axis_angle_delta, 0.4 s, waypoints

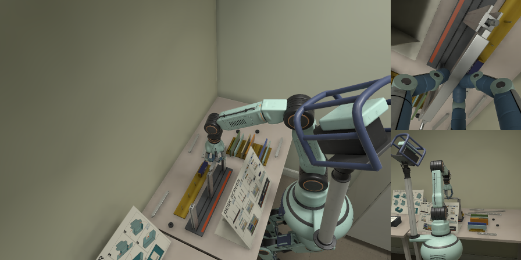R 418 -15 252, 0 0 -100, 98 -18 0, 11, tips 0 -17 146, 7 9 143, -7 9 143. Base. Camera 229 728 1266, 24 -65 -72, -96 -27 -8

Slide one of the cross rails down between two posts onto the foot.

position: -0.1 0.1 -1.0; rotation: 0.32 0.51 0.80 0.1; gripper: 0.0; thumb: 0.0 1.6 -0.8; index: -0.9 -1.1 -0.7; middle: 0.9 -1.1 -0.8
base: 0.0 0.0 0.0
